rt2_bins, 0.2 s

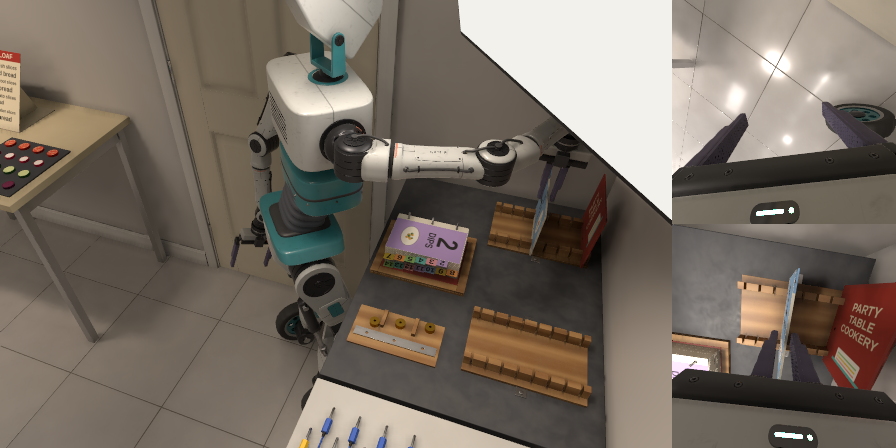R 614 -274 975, -2 1 -100, 77 -64 -3, 22. L -181 326 393, -34 0 -94, 94 3 -34, 128. Base. Camera -290 -1130 1860, 23 71 -67, 95 -33 -2

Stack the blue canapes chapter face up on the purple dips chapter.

0 128 128 126 128 128 128 255 128 128 128 128 128 128 0 128 128 128
